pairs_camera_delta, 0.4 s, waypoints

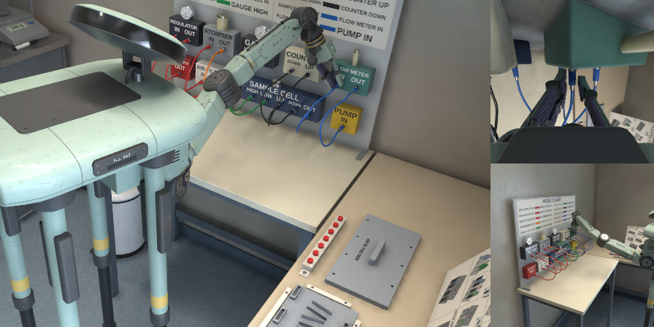R 304 -277 1787, 48 76 44, 78 -13 -62, 20. Base. Camera 984, 8 -84 -54

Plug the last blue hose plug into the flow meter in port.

position x=-3 y=-2 z=-3 rotation rx=-0.4 ry=-0.1 rz=+0.4 | base forward=+0 left=+0 turn_left=+0.0
